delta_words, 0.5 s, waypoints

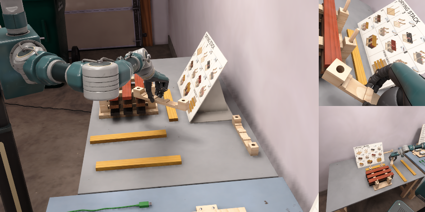R -46 651 1346, 0 100 1, 58 -1 82, 22, tips 15 30 124, 24 66 125, 7 67 125, -10 42 56, -22 42 51. Base. Camera 796, -2 46 89, 100 5 0

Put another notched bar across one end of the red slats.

R left 109 up 64 away 109 ccw 33 close 15t504532486i498484495m498485494r500500501l501499501 B500500500
